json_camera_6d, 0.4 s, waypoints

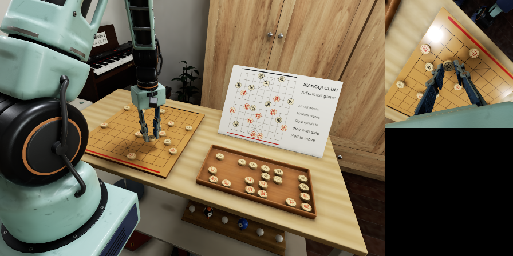R -148 22 766, -6 83 55, -82 28 -50, 28. Base. Camera 1306, 6 -83 -55
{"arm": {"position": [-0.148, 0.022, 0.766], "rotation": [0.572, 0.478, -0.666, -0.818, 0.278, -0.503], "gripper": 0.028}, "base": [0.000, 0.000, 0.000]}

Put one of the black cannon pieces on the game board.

{"arm": {"position": [-0.286, 0.006, 0.791], "rotation": [0.579, 0.483, -0.657, -0.813, 0.281, -0.510], "gripper": 0.000}, "base": [0.000, 0.000, 0.000]}
